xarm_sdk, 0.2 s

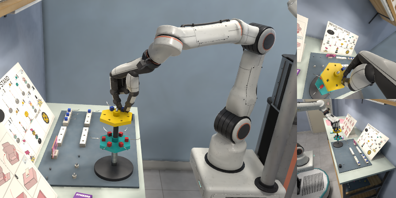R 512 110 253, 2 -2 -100, 78 -62 2, 0, tips 20 52 177, 23 81 178, 9 64 89, -15 61 79, -31 59 72. Base. Camera 543 1111 721, -11 -91 -40, -99 8 9
arm.set_servo_cartesian([511.5, 109.5, 252.7, 178.6, 0.3, 51.5])
arm.set_gripper_position(0)
arm.move_thumb(20.0, 51.8, 177.1)
arm.move_index(23.3, 80.9, 177.9)
arm.move_middle(9.4, 63.7, 88.6)
arm.move_ring(-14.6, 60.9, 79.3)
arm.move_little(-31.1, 59.3, 72.1)
base.move(0.0, 0.0, 0.0)

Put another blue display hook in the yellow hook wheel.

arm.set_servo_cartesian([513.9, 108.0, 253.2, 178.2, 0.1, 55.5])
arm.move_thumb(20.9, 61.7, 173.7)
arm.move_index(24.0, 71.7, 174.6)
arm.move_middle(9.3, 63.7, 88.4)
arm.move_ring(-14.2, 60.8, 79.6)
arm.move_little(-30.4, 59.2, 72.1)
base.move(0.0, 0.1, 0.0)
